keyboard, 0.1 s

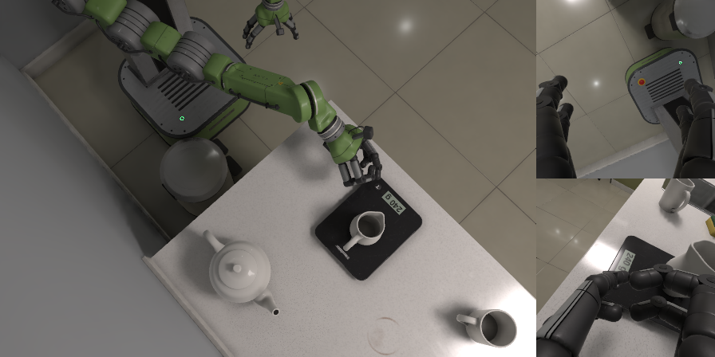R 225 1146 299, 67 53 -52, -42 -31 -85, 0, tips -1 -2 148, 18 11 108, -18 11 109, -18 -11 109. L -24 1366 793, -6 99 -9, -97 -8 -24, 126, tips 18 74 147, 18 -74 147, -18 -74 147, -18 74 147. Camera 2144, -2 97 25, 100 2 0

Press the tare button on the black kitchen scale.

R> a7 r15 w6
